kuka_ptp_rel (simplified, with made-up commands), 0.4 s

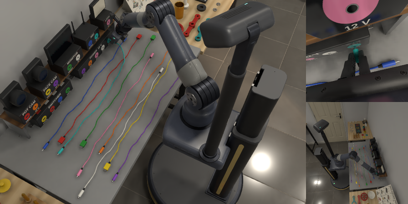R joints 26 59 67 27 29 -47, 667 -242 39, 50 0 -87, 0 -100 0, 11. Torso joints 488. Base. Camera -123 783 1320, 26 -50 -83, -88 -47 0

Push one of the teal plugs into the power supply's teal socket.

PTP_REL {A1 -0.74, A2 1.62, A3 -3.91, A4 -2.32, A5 1.80, A6 3.16}
GRIP(0.3)
SET_base({forward -0.3, left 0.0, turn_left 0.00})
